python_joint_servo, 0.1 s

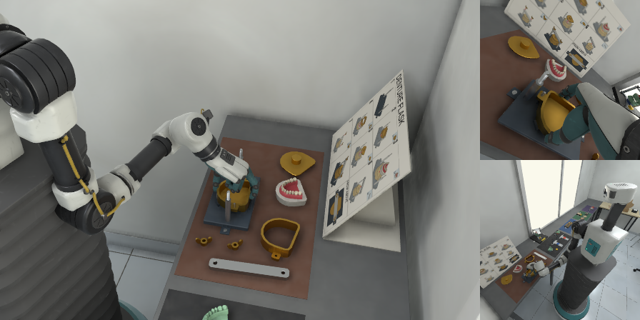R joints 1 1 93 -36 -81 71, 399 -335 40, 0 -3 -100, 35 -93 3, 81, tips 15 -1 125, 24 95 126, 6 96 126, -10 43 56, -22 42 51. Torso joints 445. Base. Camera -434 -822 999, 65 37 -66, 52 -85 4
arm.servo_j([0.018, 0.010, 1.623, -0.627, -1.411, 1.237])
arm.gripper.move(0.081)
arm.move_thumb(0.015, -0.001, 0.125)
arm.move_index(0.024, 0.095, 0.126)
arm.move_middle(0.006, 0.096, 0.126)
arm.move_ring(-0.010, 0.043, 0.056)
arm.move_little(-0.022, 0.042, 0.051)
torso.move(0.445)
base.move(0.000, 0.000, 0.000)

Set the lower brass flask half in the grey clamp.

arm.servo_j([0.017, 0.010, 1.626, -0.627, -1.411, 1.232])
arm.gripper.move(0.067)
arm.move_thumb(0.016, 0.010, 0.126)
arm.move_index(0.024, 0.090, 0.127)
arm.move_middle(0.006, 0.090, 0.126)
arm.move_ring(-0.011, 0.042, 0.056)
arm.move_little(-0.021, 0.041, 0.051)
